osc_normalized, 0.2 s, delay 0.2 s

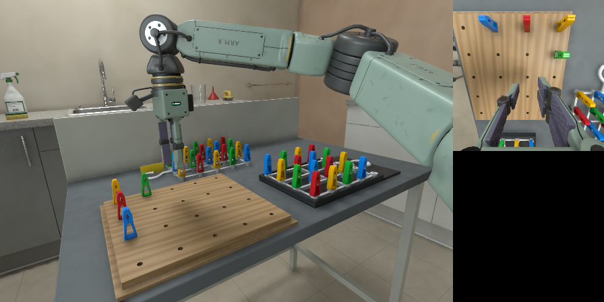R 670 280 126, 0 0 -100, 92 39 0, 33. Camera 146 228 281, 96 -11 -27, -13 -99 -4

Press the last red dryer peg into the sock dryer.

[-0.115, 0.258, -0.024, 0.000, 0.000, 0.000, 0.44]
